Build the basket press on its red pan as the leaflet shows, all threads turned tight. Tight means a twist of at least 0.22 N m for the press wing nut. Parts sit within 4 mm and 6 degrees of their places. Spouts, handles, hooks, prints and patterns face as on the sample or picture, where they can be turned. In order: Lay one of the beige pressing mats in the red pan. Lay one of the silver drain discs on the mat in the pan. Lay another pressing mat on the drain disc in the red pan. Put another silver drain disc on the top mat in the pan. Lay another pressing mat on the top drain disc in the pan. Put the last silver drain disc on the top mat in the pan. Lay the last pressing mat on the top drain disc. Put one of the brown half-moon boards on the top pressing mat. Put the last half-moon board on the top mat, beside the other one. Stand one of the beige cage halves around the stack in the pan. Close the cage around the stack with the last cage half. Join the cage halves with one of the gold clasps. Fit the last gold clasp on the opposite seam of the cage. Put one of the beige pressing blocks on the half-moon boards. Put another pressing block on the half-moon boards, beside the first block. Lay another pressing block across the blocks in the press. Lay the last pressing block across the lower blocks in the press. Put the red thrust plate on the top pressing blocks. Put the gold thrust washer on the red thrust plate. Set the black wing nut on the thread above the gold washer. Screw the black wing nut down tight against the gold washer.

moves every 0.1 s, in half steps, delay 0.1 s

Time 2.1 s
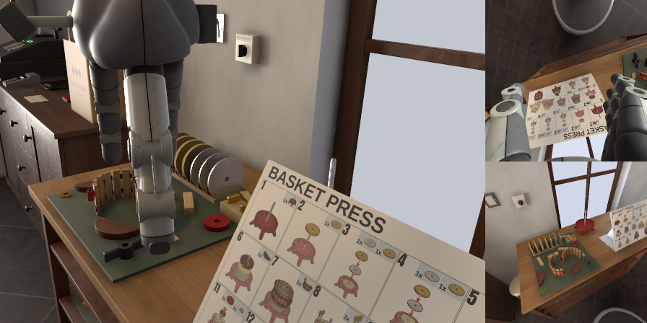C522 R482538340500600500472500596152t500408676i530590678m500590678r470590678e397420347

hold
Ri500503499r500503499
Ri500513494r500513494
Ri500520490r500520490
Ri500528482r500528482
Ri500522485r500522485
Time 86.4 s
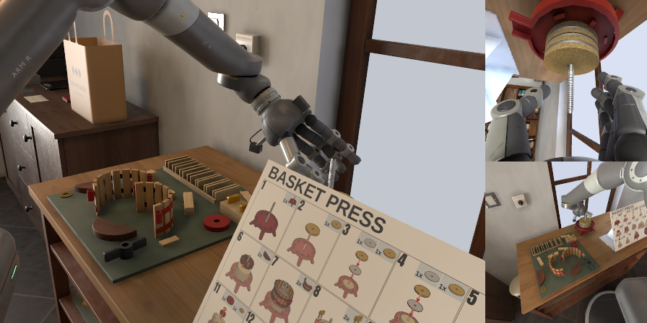C522 R548581445565566461552499585077t500458676i530566684m500559678r470574684e447492403

R414488501511498515500i500494500r500493500
R403494503512498518500i500494499
R400498501512498521500i500495499r500495500
R398504503512496521500i500495499r500494500
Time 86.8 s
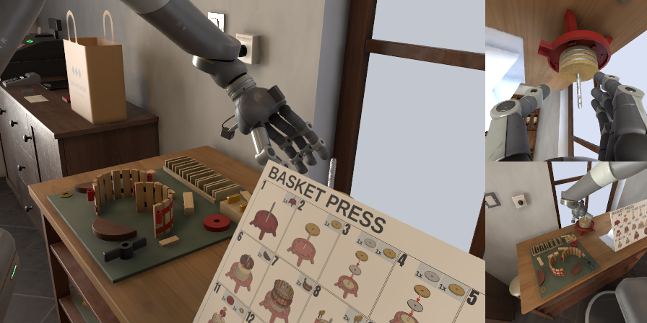C522 R530578446559574468550498586079t500457676i530560684m500559678r470565684e439483396

R398506503512496521500i500494499r500494500
R398508503512498521500i500494499r500495499
R398510503512498521500i500494499r500495499
R397514504512498521500i500495498r500495499
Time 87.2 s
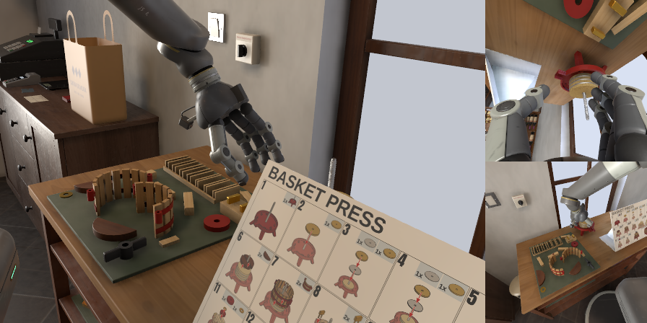C522 R507580447548585477548497588079t500457676i530553682m500559678r470559684e431475386

R397516504512498521500i500495498r500495499
R400516504511498522500i500495498r500495499
R401518502511498522500i500494498r500495499
R403522503512498521500i500494498r500495498
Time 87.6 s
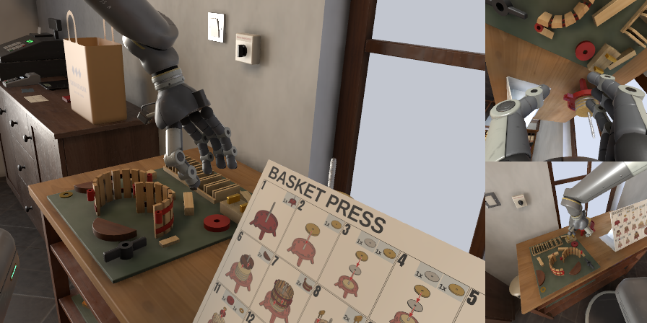C522 R484583448535593486546496588079t500457676i530546680m500559678r470553683e424470379

R402524505512498521500r500495498
R403528503512498521500r500495498
R403532503512498521500r500495498
R405536505512498521500r500495498
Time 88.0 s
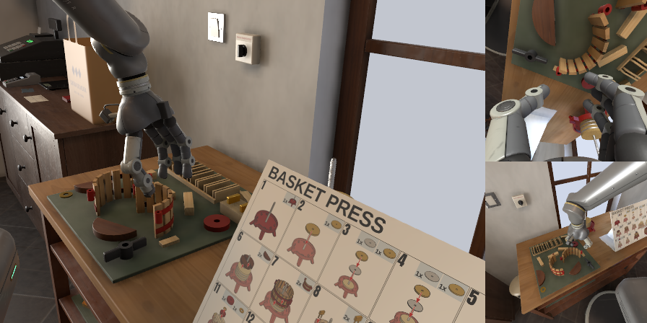C522 R462589449522598496545494589079t500457676i530541678m500559678r470547680e418468374

R407542504511498520500r500495498
R418550502509498518500
R434556503509498516500
R459550503505500511500
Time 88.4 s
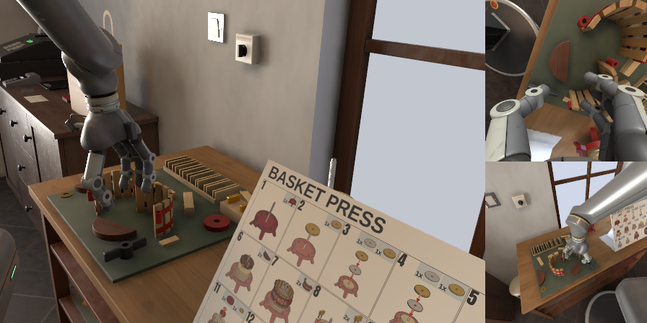C522 R442598450509600504545493589079t500457676i530541678m500559678r470541678e416467373

R480536501504500505500
R493520500
hold
hold
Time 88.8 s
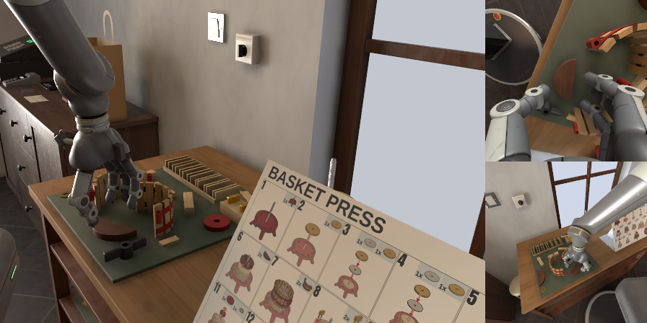C522 R436606450504600507545492589079t500457676i530541678m500559678r470541678e419468376

hold
R500512500499500502500
R500526500
R501536498
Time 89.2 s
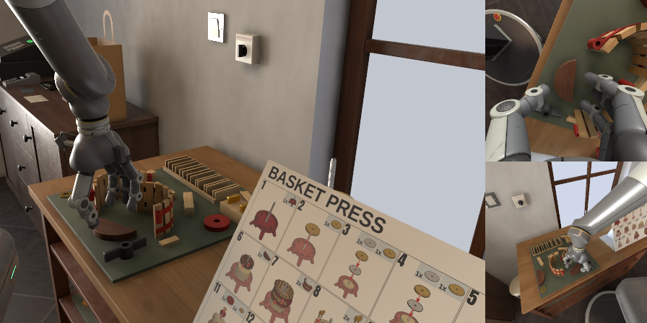C522 R436608450503600506545493589079t500457676i530541678m500559678r470541678e419469377

R499540497
R498534499
R500524500
R501512498
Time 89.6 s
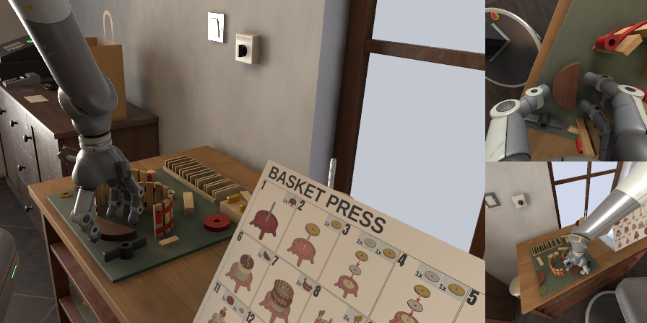C522 R436616450503600506545493589079t500457676i530541678m500559678r470541678e423471382

hold
hold
Ri500490501r500491501
R500500500502500501500t500509500i500493502r500493502
Rt500514500i500493502r500493502
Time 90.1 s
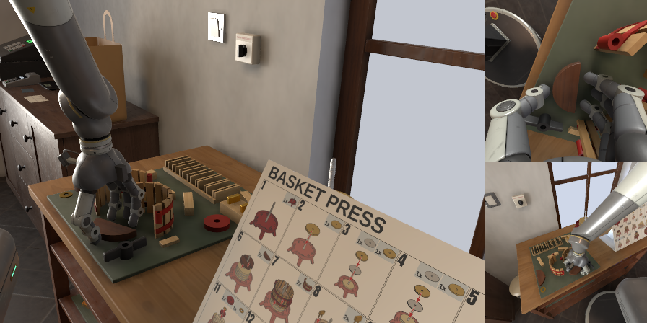C522 R436617450503600506545493589078t500457676i530539679m500559678r470539678e424472383

R500500500500500500500t500519500i500491501r500492502
Rt500517499i500490500r500491501
Rt500513499i500489500r500490501
Rt500509498i500488499r500488499
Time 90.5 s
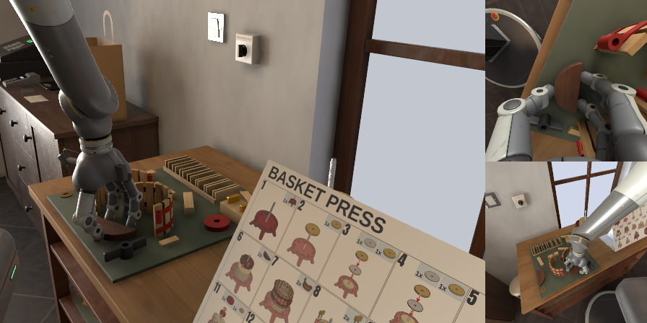C522 R436617450503600506545494589069t500467677i530534681m500559678r470534681e424472383

Rt500505496
Rt500502495i500488498
Rt500498495r500489498
Rt500499495
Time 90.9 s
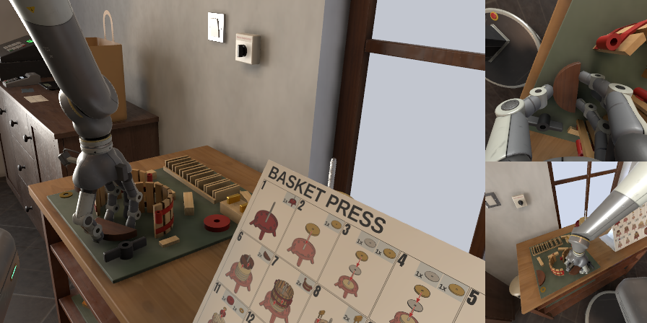C522 R436617450503600506545493589072t500463675i530530682m500559678r470530682e424472383

hold
R501498498
R501482498
R500460500
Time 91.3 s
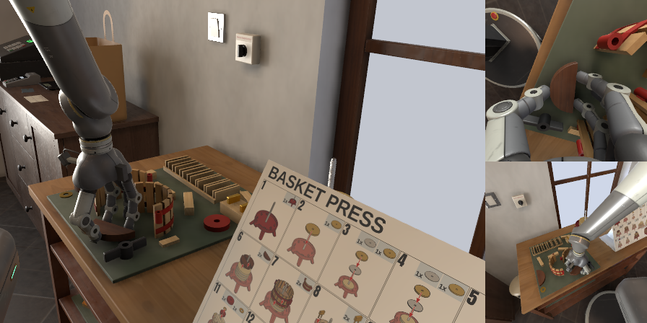C522 R436616450503600506545493589077t500459672i530526681m500559678r470526681e424472383

R507434500
R518416498500502500500
R539416496500506500500
R557422495499508502500
